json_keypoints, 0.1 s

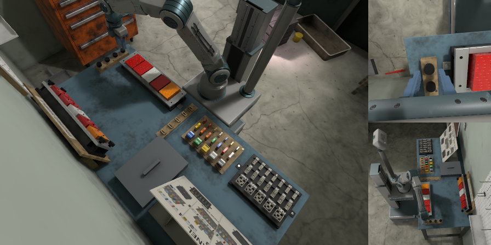R 303 -451 76, -1 1 -100, -1 100 1, 36. Base. Camera 713 377 873, -36 -30 -88, -71 70 5
{"arm": {"points": [304.6, -451.9, 196.3, 303.9, -478.9, 76.1, 303.1, -423.3, 76.5]}, "base": [0.0, 0.0, 0.000]}

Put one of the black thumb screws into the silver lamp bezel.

{"arm": {"points": [304.6, -451.9, 187.2, 303.9, -479.0, 67.1, 303.1, -423.3, 67.4]}}
